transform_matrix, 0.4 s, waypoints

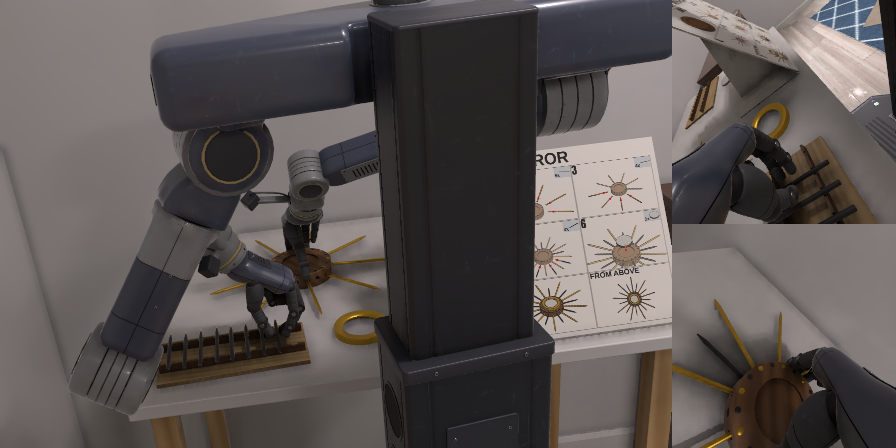R 536 81 830, -3 1 -100, 100 3 -3, 96, tips 15 -19 120, 21 111 122, 4 109 124, -13 105 121, -28 101 104. L 294 160 837, 0 0 -100, 6 100 0, 10, tips 15 -34 124, 24 -59 125, 6 -60 125, -10 -40 66, -21 -39 60. Base. Camera -773 248 1479, 90 -17 -40, -22 -97 -9
right matrix: -0.027 0.999 -0.029 0.536 1.000 0.028 0.009 0.081 0.010 -0.029 -1.000 0.830; gripper: 0.096; thumb: 0.015 -0.019 0.120; index: 0.021 0.111 0.122; middle: 0.004 0.109 0.124; ring: -0.013 0.105 0.121; little: -0.028 0.101 0.104
left matrix: -0.998 0.061 -0.002 0.294 0.061 0.998 0.004 0.160 0.003 0.004 -1.000 0.837; gripper: 0.010; thumb: 0.015 -0.034 0.124; index: 0.024 -0.059 0.125; middle: 0.006 -0.060 0.125; ring: -0.010 -0.040 0.066; little: -0.021 -0.039 0.060
base: 0.000 0.000 0.000

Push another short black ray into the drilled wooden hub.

right matrix: -0.030 0.999 -0.035 0.535 1.000 0.030 0.007 0.081 0.008 -0.035 -0.999 0.827; thumb: 0.015 -0.005 0.123; index: 0.020 0.096 0.128; middle: 0.004 0.103 0.125; ring: -0.012 0.103 0.122; little: -0.028 0.101 0.105
left matrix: -0.998 0.061 -0.001 0.295 0.061 0.998 0.004 0.160 0.001 0.004 -1.000 0.830; thumb: 0.015 -0.035 0.124; index: 0.024 -0.058 0.125; middle: 0.006 -0.058 0.125
